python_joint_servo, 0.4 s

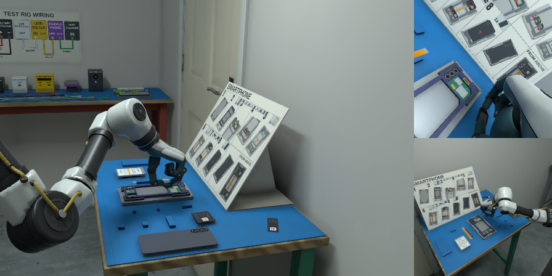R joints 8 31 115 5 -92 41, 446 -419 52, -3 -6 -100, 81 -59 1, 10, tips 18 29 107, 18 63 108, 6 45 62, -10 43 56, -22 42 51. Torso joints 321. Base. Camera -441 -873 480, 89 35 -28, 38 -92 4
arm.servo_j([0.148, 0.550, 2.000, 0.091, -1.606, 0.720])
arm.gripper.move(0.010)
arm.move_thumb(0.018, 0.029, 0.107)
arm.move_index(0.018, 0.063, 0.108)
arm.move_middle(0.006, 0.045, 0.062)
arm.move_ring(-0.010, 0.043, 0.056)
arm.move_little(-0.022, 0.042, 0.051)
torso.move(0.321)
base.move(0.000, 0.000, 0.000)

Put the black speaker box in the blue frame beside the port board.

arm.servo_j([0.141, 0.569, 1.990, 0.110, -1.590, 0.731])
arm.gripper.move(0.000)
arm.move_thumb(0.018, 0.033, 0.105)
arm.move_index(0.019, 0.056, 0.105)
arm.move_middle(0.006, 0.045, 0.063)
arm.move_ring(-0.011, 0.042, 0.057)
base.move(-0.002, 0.018, -0.001)
